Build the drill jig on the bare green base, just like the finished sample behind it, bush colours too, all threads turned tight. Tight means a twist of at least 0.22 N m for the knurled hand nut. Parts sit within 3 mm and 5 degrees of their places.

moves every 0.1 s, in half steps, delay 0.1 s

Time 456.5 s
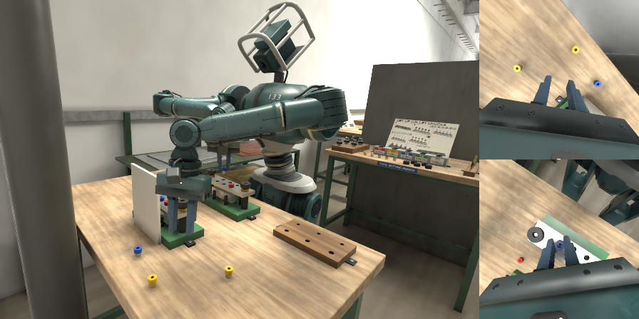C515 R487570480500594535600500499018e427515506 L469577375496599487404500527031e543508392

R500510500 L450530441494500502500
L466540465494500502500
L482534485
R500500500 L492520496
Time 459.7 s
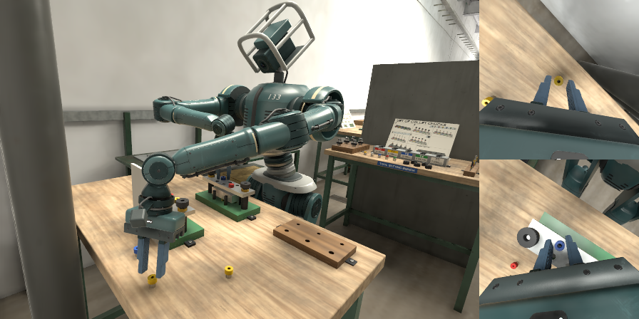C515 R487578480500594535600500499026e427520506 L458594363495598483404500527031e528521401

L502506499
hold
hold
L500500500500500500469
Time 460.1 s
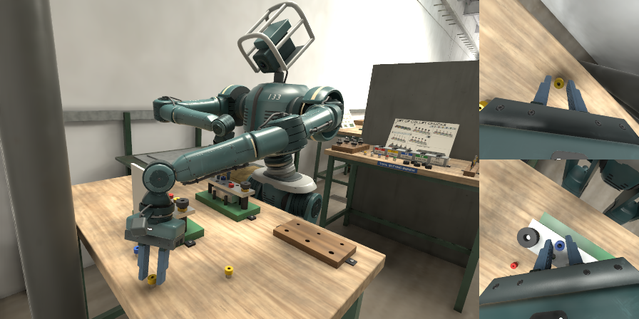C515 R487578480500594535600500499026e427520506 L458596363495598483404500527031e527523401

hold
hold
hold
hold
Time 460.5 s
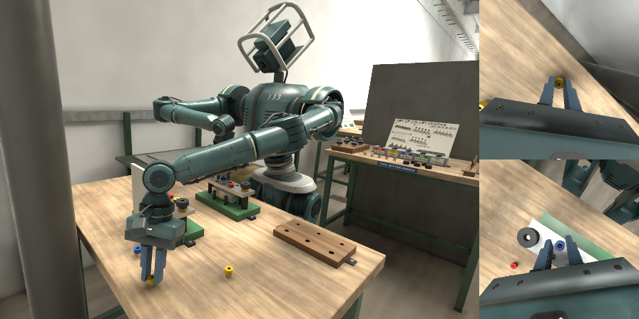C515 R487578480500594535600500499026e426520506 L458596363495598483404500527018e527523401

hold
R500484500 L503470503
R497468503498500501505 L510440511
R477454514492500501500 L525422529
R455452529487500500500 L541428551e566434466
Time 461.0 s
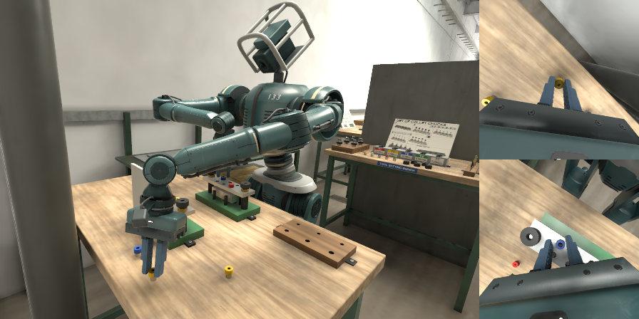C515 R487575481500594534600500499028e426518506 L459590364495598483404500527018e530519399

R432460541485500499500 L552438569
R420474550483500500500 L554452581
R415484553483500500500 L545462592
R415488553483500500500 L535470598
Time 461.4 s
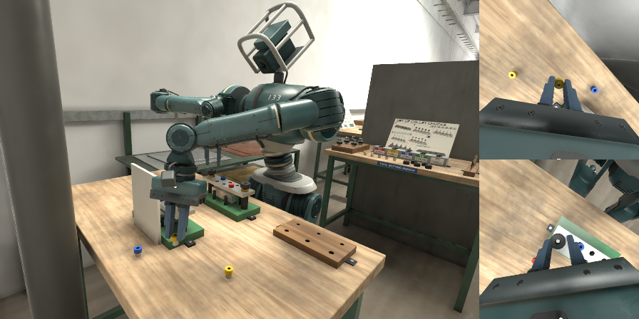C515 R474567488500597524600500498031e417513525 L469577377495598483404499527018e544507392

R414490552484500502500e486494647 L524478604
R415490553484500502500e503496647 L515482607
R415490553484500502500e519500648 L510486611
R417490553484500502500e532504644 L507486610
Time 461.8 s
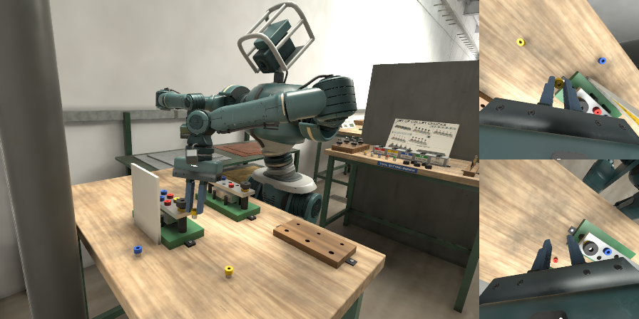C515 R456564500500599511600500498031e415512557 L475572398495598483404500527018e548501392

R429490544485500501500e538504618 L509488609
R446492534490500501500e534500584 L508486607
R470496517 L508488607
L508488607
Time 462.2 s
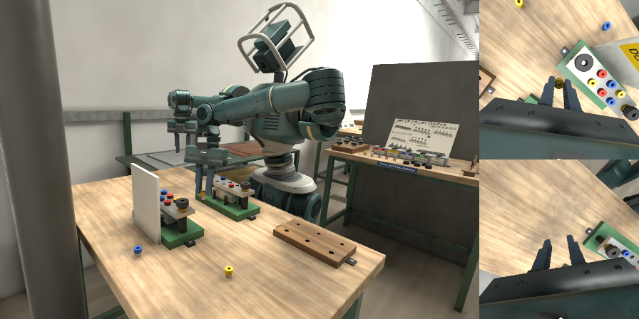C515 R442562510500600500600500498031e422513582 L477569421495598483404500527018e542497395

R500500500500500500500 L508488607e447480531
L508486607e443478537
L508486607
L508488607
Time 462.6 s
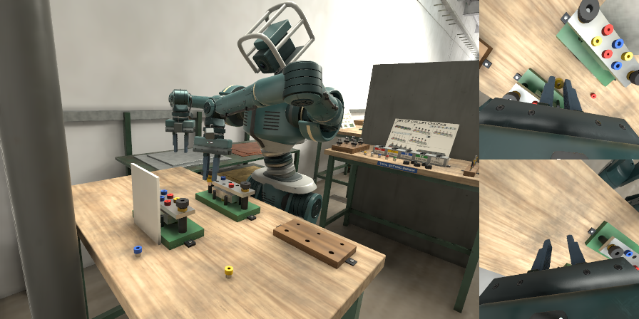C515 R441562510500600500600500499031e423513583 L479567443495598483404500527018e532493401

L508496607
L508506601
L505526575
L503540544
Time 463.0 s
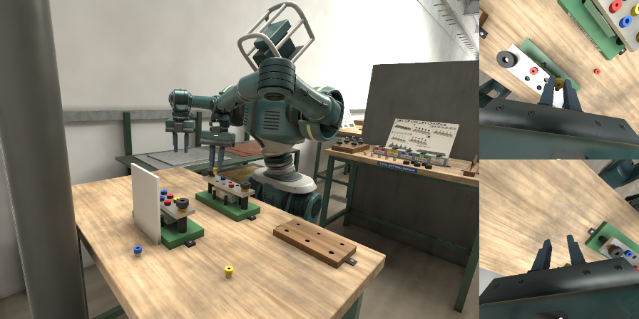C515 R441562510500600500600500498031e423513583 L481566466495598483404500527018e518492412

L502534516
L501520504
L500508500
L500504500
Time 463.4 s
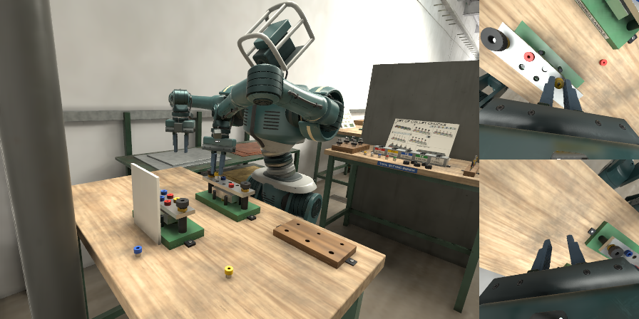C515 R441562510500600500600500498031e423513583 L481572471495598483404500527018e513495416

hold
hold
hold
L501504504
L502508506
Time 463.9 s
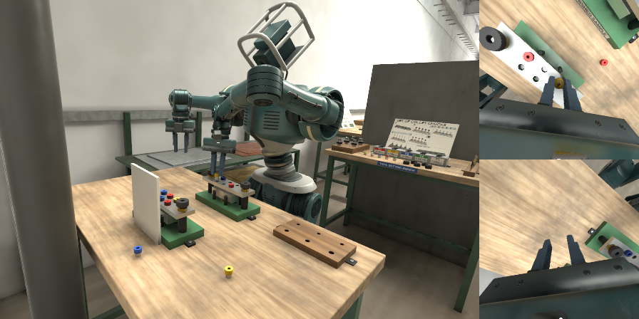C515 R441562510500600500600500498031e423513583 L481573471495598483404500527018e513496416

L502510506
L501508502501500502500
L500508500
L499510498
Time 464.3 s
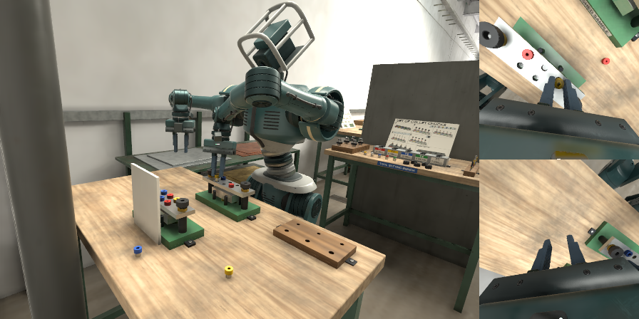C515 R441562510500600500600500498031e423513583 L481575472495598483404500527018e513497417

L500516500
L500520500
L500514500
hold
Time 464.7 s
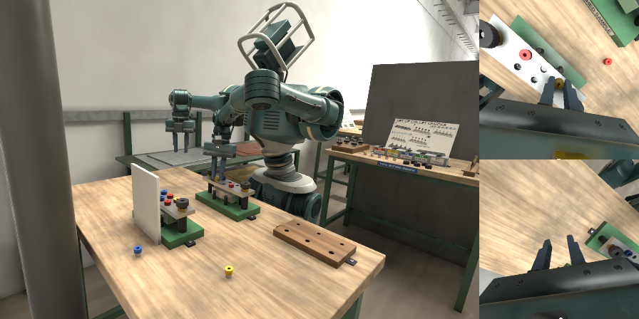C515 R441562510500600500600500498031e423513583 L481578472494598483404499527018e512498417

hold
L500504500502500499510
L500504500502500499508
hold
